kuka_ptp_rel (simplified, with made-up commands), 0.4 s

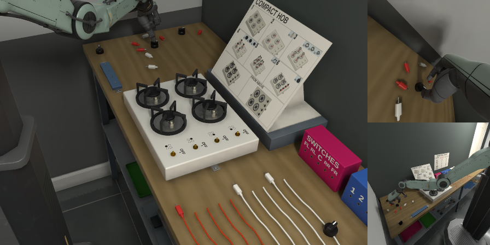R joints 33 45 45 8 -51 -40, 753 -406 869, -1 -29 -96, 100 -2 0, 18, tips 20 30 149, 20 82 150, 8 53 90, -13 49 80. Torso joints 677. Base. Camera -621 -313 1559, 76 -12 -64, -15 -99 1

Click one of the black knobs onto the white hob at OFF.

PTP_REL {A1 0.14, A2 1.25, A3 -4.96, A4 0.60, A5 3.64, A6 -0.94}
GRIP(10.6)
SET_thumb({thumb_x -0.1, thumb_y 5.3, thumb_z 0.0})
SET_index({index_x -0.1, index_y -5.7, index_z -0.1})
